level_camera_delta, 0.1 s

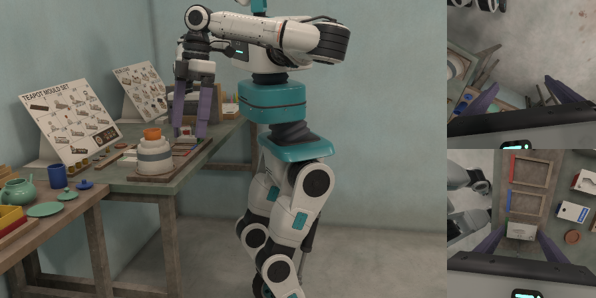R -163 445 1715, 1 100 1, -96 0 27, 91. L -103 263 1079, -18 98 -10, 49 0 -87, 128. Base. Camera 496, -2 29 96, 100 6 0

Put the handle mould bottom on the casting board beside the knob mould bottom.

R494463508500500501477 L500500500 B500500500
